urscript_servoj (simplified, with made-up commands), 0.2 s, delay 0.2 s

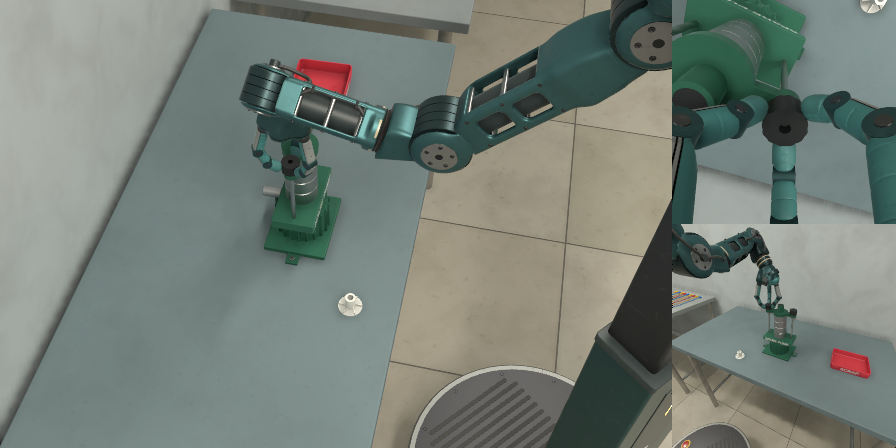R joints -41 36 69 -41 -105 -95, 487 265 253, -1 0 -100, -58 82 0, 28, tips 0 -22 152, 20 11 152, -19 11 152. Torso joints 834. Base. Camera -356 781 1363, 49 -36 -79, -59 -81 0
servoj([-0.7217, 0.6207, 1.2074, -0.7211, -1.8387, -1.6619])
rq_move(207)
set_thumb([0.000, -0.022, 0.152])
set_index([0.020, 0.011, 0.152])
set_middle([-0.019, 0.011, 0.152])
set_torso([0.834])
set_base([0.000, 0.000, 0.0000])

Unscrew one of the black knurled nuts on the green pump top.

servoj([-0.6780, 0.4415, 1.5295, -0.4583, -1.4435, -2.4557])
rq_move(236)
set_thumb([0.000, -0.005, 0.143])
set_index([-0.003, -0.002, 0.139])
set_middle([0.001, 0.000, 0.140])
set_base([0.000, 0.000, 0.0002])
